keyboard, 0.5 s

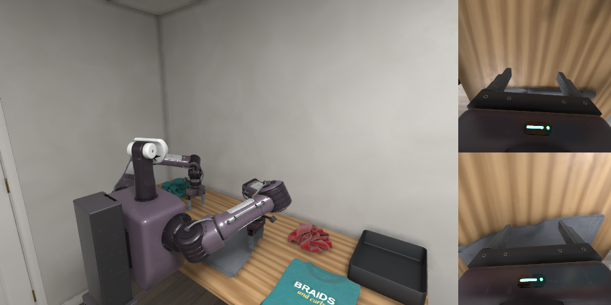R 130 699 1025, 0 100 0, -54 0 -84, 99. L -198 649 1297, 0 100 0, 64 0 77, 96. Base. Camera 779, 0 24 97, 100 0 0

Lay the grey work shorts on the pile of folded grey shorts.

R> a24 f4 w26 e4 x3 L> d85 f24 s64 x3
